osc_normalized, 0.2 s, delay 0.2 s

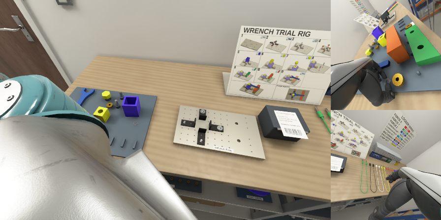R 537 -279 344, 1 1 -100, 100 0 0, 96, tips 15 -12 123, 21 106 124, 4 106 125. L 17 664 4, 0 0 -100, -94 34 0, 8, tips 18 -29 106, 18 -61 108, 6 -43 73. Base. Head 50 50. Camera 105 59 517, 42 49 -76, 76 -65 0

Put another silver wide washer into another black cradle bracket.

[0.000, 0.000, 0.000, 0.000, 0.000, 0.000, -1.00, 0.000, 0.000, 0.000, 0.000, 0.000, 0.000, 0.000, 0.000, 0.000, 0.000, 0.000, 0.000, 0.000, 0.000, 0.000, 1.00, 0.000, 0.000, 0.000, 0.000, 0.000, 0.000, 0.000, 0.000, -0.008, 0.000, 0.000, 0.000, 0.000, 0.000]
